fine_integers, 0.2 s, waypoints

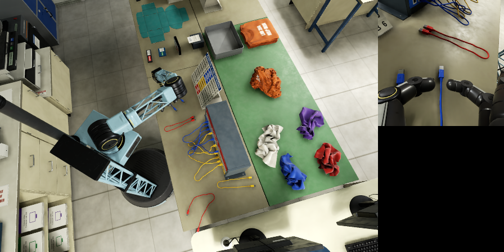R 609 -45 50, -37 -62 -69, -92 37 15, 20, tips 0 -23 158, 30 122 159, 0 21 160, -30 125 157. Camera -26 -639 1659, 30 22 -93, 48 -88 -5
60882,-4538,4983,13870,-19262,4026,2050,0,-2316,15810,3034,12219,15928,0,2064,15973,-3034,12490,15660

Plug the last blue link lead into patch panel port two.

59560,-5535,2768,14047,-19153,4108,1986,0,-2251,15732,3034,12485,15682,0,2135,15969,-3034,12490,15659
